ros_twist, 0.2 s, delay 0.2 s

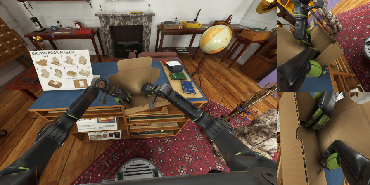R 562 -93 878, 44 -12 -89, 55 81 17, 0, tips 8 39 122, 17 49 125, 6 45 62, -10 43 56, -22 42 51. L 498 79 864, 7 2 -100, -12 99 1, 43, tips 17 -38 122, 21 -95 127, 4 -98 126, -13 -98 122, -27 -97 106. Base. Head -4 47. Camera 103 -6 1392, 68 -5 -73, -7 -100 0

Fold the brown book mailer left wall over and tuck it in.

right_twist: {linear: {x: 0.000, y: 0.000, z: 0.000}, angular: {x: 0.00, y: 0.00, z: 0.00}}
right_gripper: {position: 0.000}
right_thumb: {thumb_x: 0.000, thumb_y: 0.000, thumb_z: 0.000}
right_index: {index_x: 0.000, index_y: 0.000, index_z: 0.000}
right_middle: {middle_x: 0.000, middle_y: 0.000, middle_z: 0.000}
right_ring: {ring_x: 0.000, ring_y: 0.000, ring_z: 0.000}
right_little: {little_x: 0.000, little_y: 0.000, little_z: 0.000}
left_twist: {linear: {x: -0.001, y: 0.006, z: 0.005}, angular: {x: 0.00, y: 0.00, z: 0.00}}
left_gripper: {position: 0.025}
left_thumb: {thumb_x: -0.001, thumb_y: -0.010, thumb_z: -0.006}
left_index: {index_x: 0.004, index_y: 0.010, index_z: 0.005}
left_middle: {middle_x: 0.000, middle_y: 0.006, middle_z: 0.000}
left_ring: {ring_x: 0.000, ring_y: 0.009, ring_z: 0.000}
left_little: {little_x: -0.004, little_y: 0.005, little_z: 0.002}
cmd_vel: {linear: {x: 0.000, y: 0.000}, angular: {z: 0.00}}
head: {pan: 0.00, tilt: 0.00}
